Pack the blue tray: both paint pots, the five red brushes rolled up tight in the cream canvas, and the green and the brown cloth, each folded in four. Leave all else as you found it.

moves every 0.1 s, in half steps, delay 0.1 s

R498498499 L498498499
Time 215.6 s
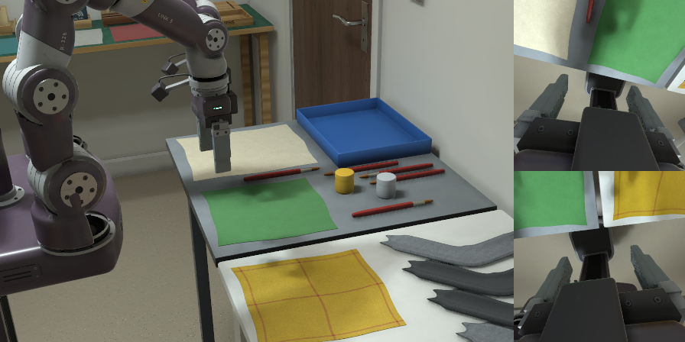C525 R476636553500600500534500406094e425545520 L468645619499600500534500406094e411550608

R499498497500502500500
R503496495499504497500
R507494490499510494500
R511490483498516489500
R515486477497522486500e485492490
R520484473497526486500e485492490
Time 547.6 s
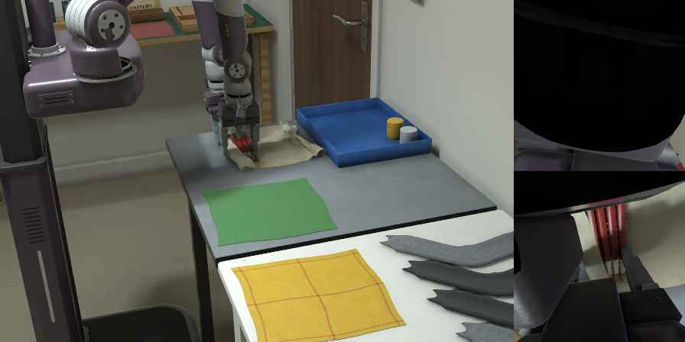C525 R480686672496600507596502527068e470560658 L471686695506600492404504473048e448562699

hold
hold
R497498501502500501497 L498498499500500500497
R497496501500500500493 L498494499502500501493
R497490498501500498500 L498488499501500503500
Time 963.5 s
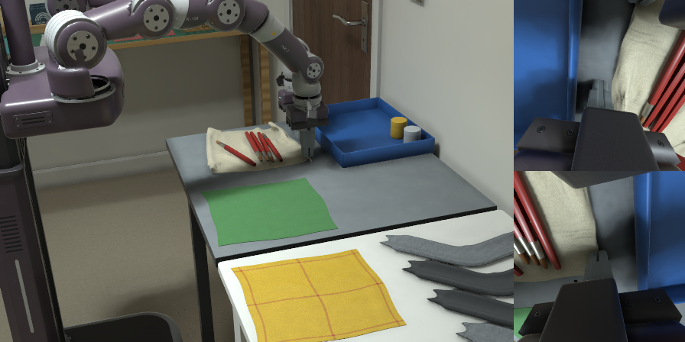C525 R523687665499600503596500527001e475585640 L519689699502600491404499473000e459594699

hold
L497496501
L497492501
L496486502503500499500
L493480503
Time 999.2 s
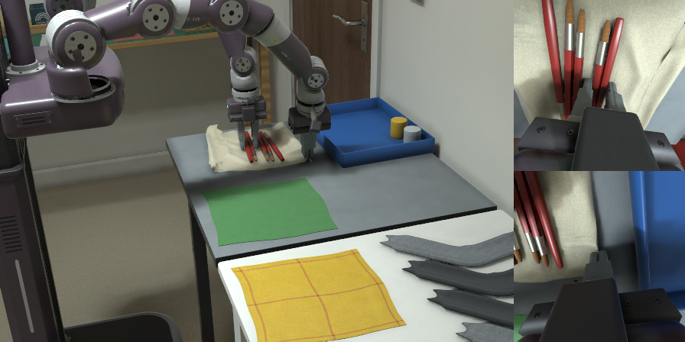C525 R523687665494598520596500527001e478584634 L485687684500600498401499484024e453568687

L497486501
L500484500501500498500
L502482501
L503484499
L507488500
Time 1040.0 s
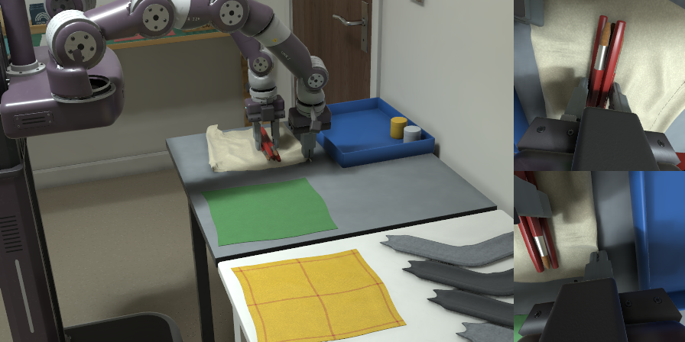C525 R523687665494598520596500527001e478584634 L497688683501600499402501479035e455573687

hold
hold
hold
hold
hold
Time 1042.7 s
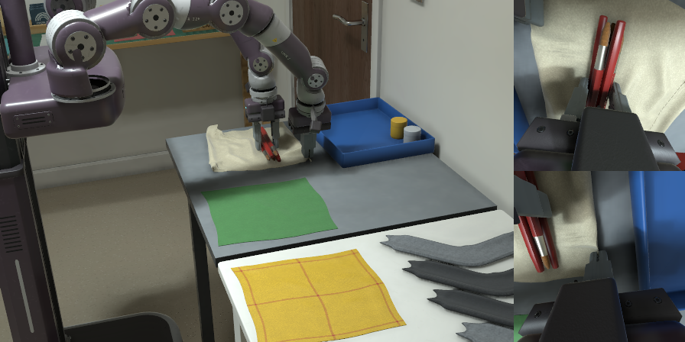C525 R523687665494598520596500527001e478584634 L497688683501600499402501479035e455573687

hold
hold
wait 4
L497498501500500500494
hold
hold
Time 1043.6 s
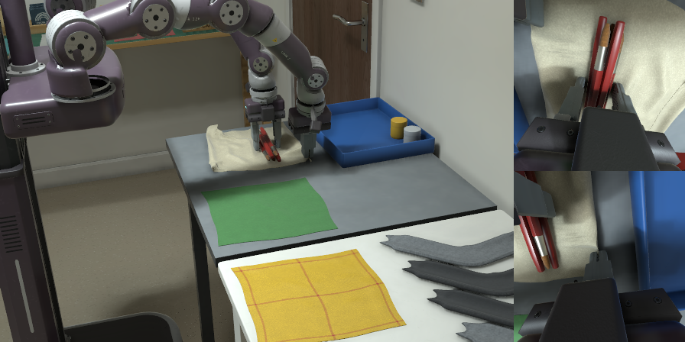C525 R523687665494598520596500527001e478584634 L497688683501600499402501479039e455573687

L500498500498500499505
hold
L497498501500500500500
hold
L497498501500500500504
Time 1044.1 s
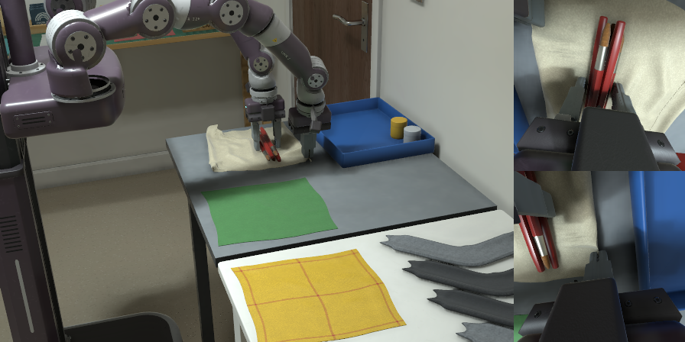C525 R523687665494598520596500527001e478584634 L497688683501600498402501479044e455573687

hold
hold
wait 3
L498496499
L498490499
L498482499
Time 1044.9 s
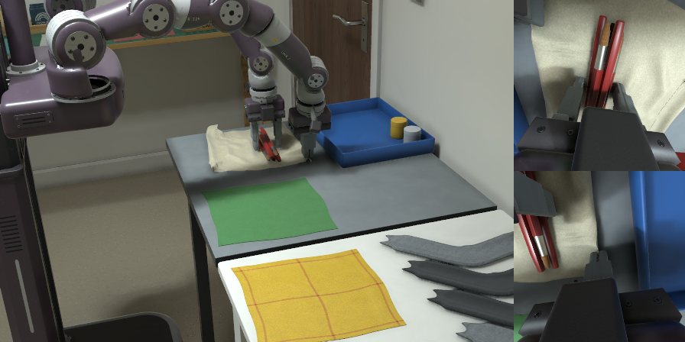C525 R523687665494598520596500527001e478584634 L497687683501600498402501479048e455573687

L498478499
L497472501
L498470503501498503497
L502474508499498502497
L505482515
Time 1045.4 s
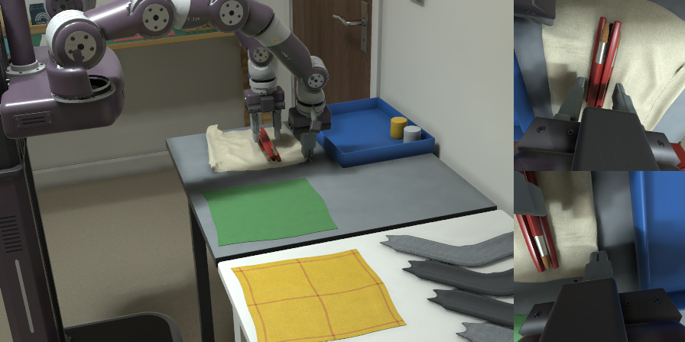C525 R523687665494598520596500527001e478584634 L497681684500600498402500478045e454568687

L509490523
L512494525500498500496
L513498528
L513498528503498499497
L513500528
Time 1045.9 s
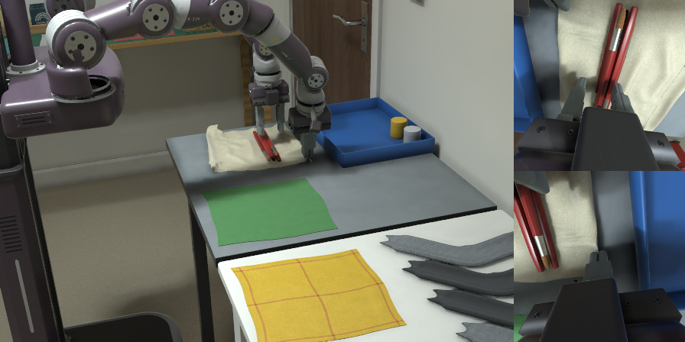C525 R523687665494598520596500527001e478584634 L500680690500600498403500477038e455569692

L513498528500498500497
L511500527
L513500528
L511502527501498498500
L511504527501498498495
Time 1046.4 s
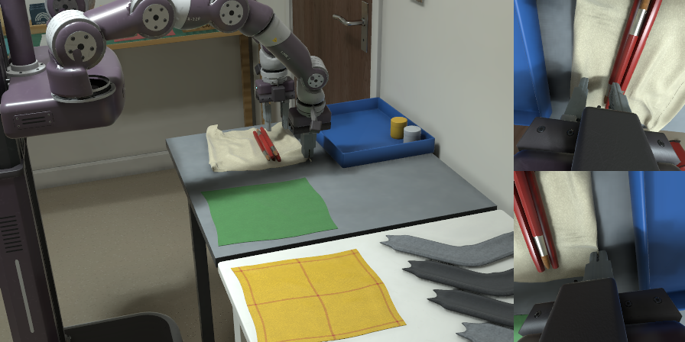C525 R523687665494598520596500527001e478584634 L504680698500600498403500475035e456572696

L511506524
L511508527502498501497
L510512525
L511514524503498499500
L509512523
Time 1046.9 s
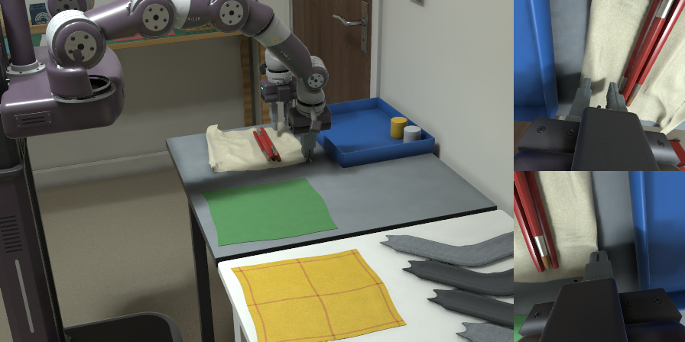C525 R523687665494598520596500527001e478584634 L507683704500600499403499474027e457577700

L506510520501498498497
L503506514
L502504508
hold
hold
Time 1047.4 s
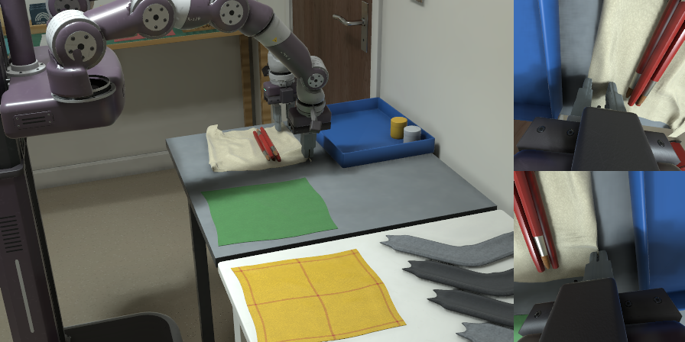C525 R523687665494598520596500527001e478584634 L509685708500600500404500473024e458580701

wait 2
L499498502
L501498506
L502498508
L502498511502500501500
L502498511502500501503
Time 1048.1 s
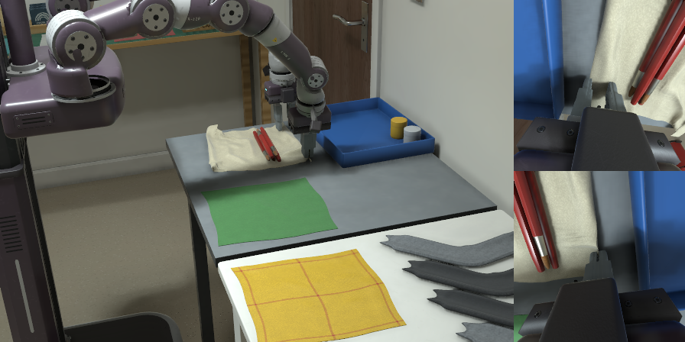C525 R523687665494598520596500527001e478584634 L509685709500600500404500473024e458581702

L502498511
L502500511
L502504508
L499506504
L499506502
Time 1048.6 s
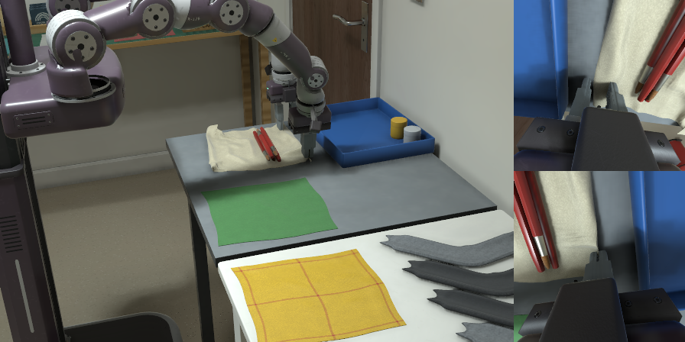C525 R523687665494598520596500527001e478584634 L510686712499600500404500473027e458583704

L497506501
L497506501
hold
L498500499
hold
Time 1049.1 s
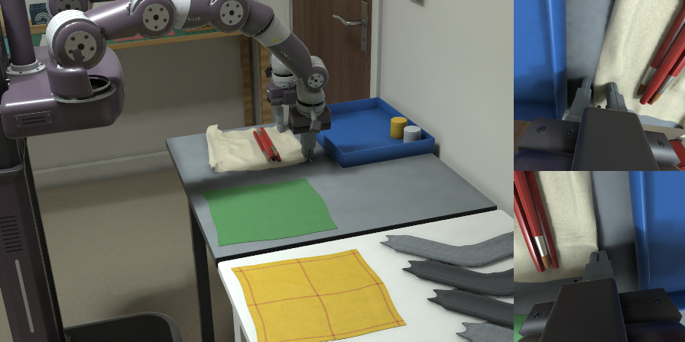C525 R523687665494598520596500527001e478584634 L510688712500600500404500473027e458585704

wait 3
L497500501
L497502501
L498502499
L498500499
L498500499
L497502501
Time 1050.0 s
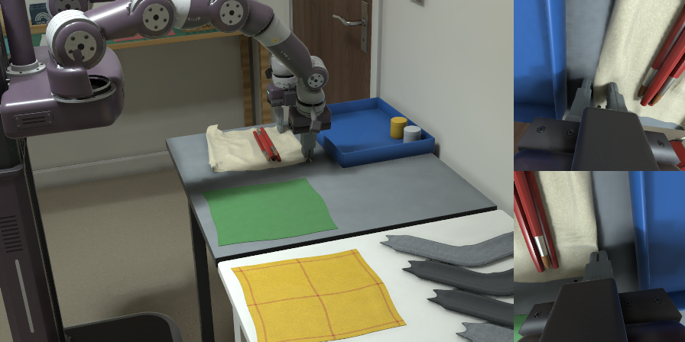C525 R523687665494598520596500527001e478584634 L510689712500600500404500473027e458585704

L498502499
L498498499
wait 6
L497500501
L497502501
L497504501
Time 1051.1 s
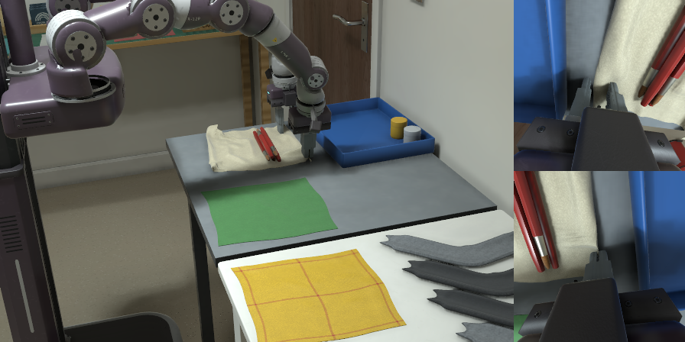C525 R523687665494598520596500527001e478584634 L510689712500600500404500473027e458586704

hold
hold
L496504499500500500495
hold
L494504498501500498491
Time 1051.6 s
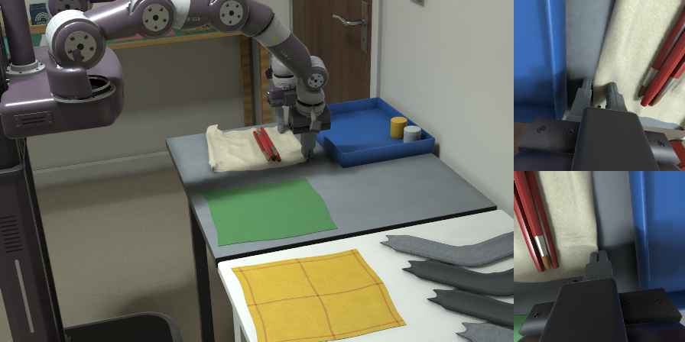C525 R523687665494598520596500527001e478584634 L510689712499600500404499473023e458586704

L492504497
L492502497500500500496
L491504499
L491504499500500500496
L489504498
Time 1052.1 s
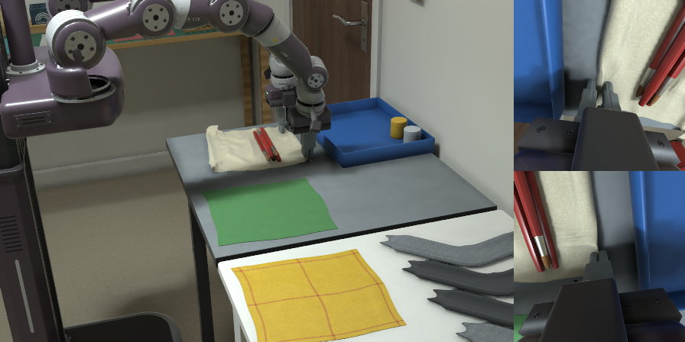C525 R523687665494598520596500527001e478584634 L509689711500600500404500473011e458584704

L489504498500500500496
L489504498
L489504498500500500495
hold
L489504498
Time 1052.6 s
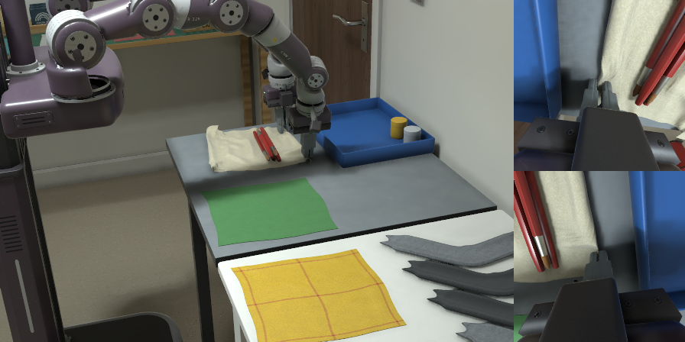C525 R523687665494598520596500527001e478584634 L508689711500600501404501473002e458583703

L489504498499500502495
hold
hold
L496504499
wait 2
R496496499 L494502498500502500500
R496492499498502499500 L492498497
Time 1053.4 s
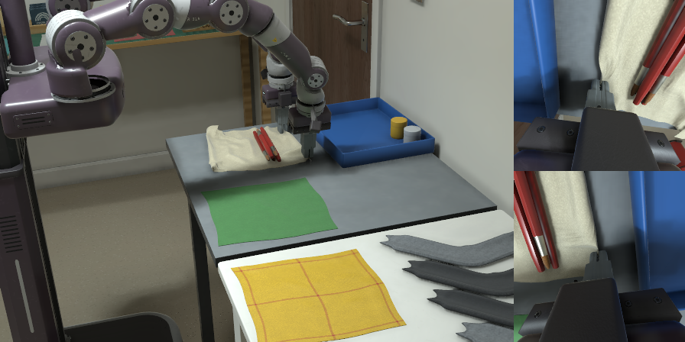C525 R523687665494598520596500527001e478584634 L507689711500600500404500473002e458582703

R492486497 L491492496500502500500
R488482497496502499500 L489484498500504500500
R486478496496502499500 L489478498
R483476496494504498500 L488476497500502500500
R483474496 L489480495
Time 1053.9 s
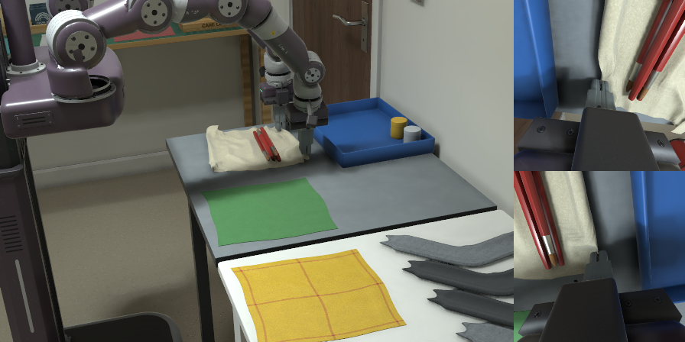C525 R521683664496598517597500525001e476577635 L505686710500600500403500475002e457577703

R483474496496500499500 L489482495498502499500
R483476496 L488482497
R482478495496500499500 L488484497497500501500
R480480494496500499500 L486486496
R480480494496500499500 L486486496497500501500
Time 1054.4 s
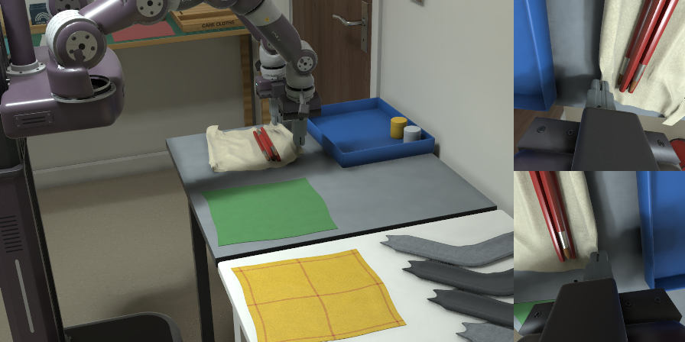C525 R517677664497599514597500524001e474569636 L503681709500600499403500476002e455572703

R478482493496500499500 L484486495
R476484494496500499500 L483490496
R474486493496500499500 L483492496498500499500
R474488493 L483492494
R474492493496500499500 L483492494
